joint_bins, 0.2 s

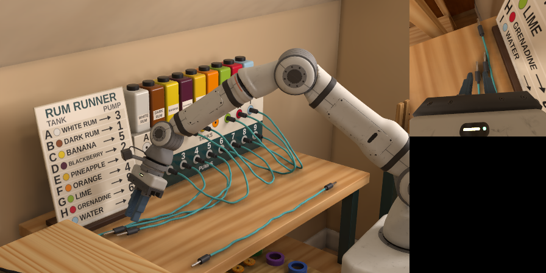R joints -25 45 81 34 38 -68, 670 370 55, 17 46 -87, 93 -36 0, 23. Torso joints 389. Base. Camera -349 1429 799, 56 -76 -34, -80 -59 -1

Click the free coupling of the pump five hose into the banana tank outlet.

128 133 130 136 122 119 52 128 128 128 128
